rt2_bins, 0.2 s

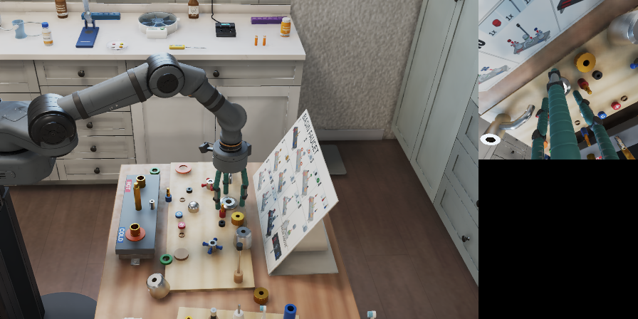R 634 30 33, 0 0 -100, 14 -99 0, 70. Base. Camera 532 -1168 1093, 9 79 -60, 100 -8 4

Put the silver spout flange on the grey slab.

0 128 128 125 128 128 129 115 128 128 128
